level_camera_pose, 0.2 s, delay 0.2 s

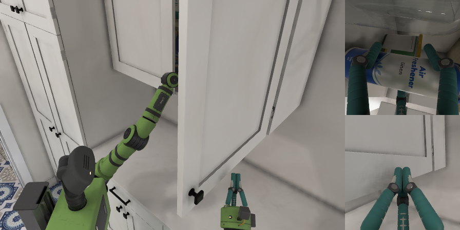R 189 585 553, 11 -51 85, 85 -39 -34, 2. L 200 511 1059, 91 21 35, -1 -85 53, 78. Camera 1089, 0 55 84, 100 0 0
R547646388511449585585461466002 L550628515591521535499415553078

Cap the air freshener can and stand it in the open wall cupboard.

R547646388511448585585461465000 L550628515591522535500415553069
